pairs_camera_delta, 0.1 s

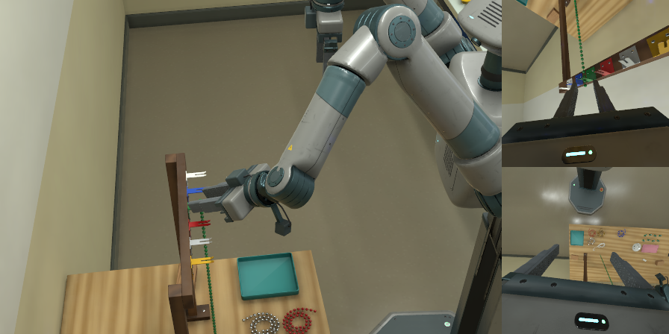R 159 -200 1468, 3 74 67, 1 67 -75, 128. L -101 68 1419, -66 14 73, -56 57 -61, 38. Camera 2376, -3 -74 -67

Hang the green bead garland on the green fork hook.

R: position x=+0 y=+0 z=+0 rotation rx=+0.0 ry=+0.0 rz=+0.1 | L: position x=+24 y=-8 z=-29 rotation rx=+0.1 ry=+0.0 rz=+0.0 grip=+10
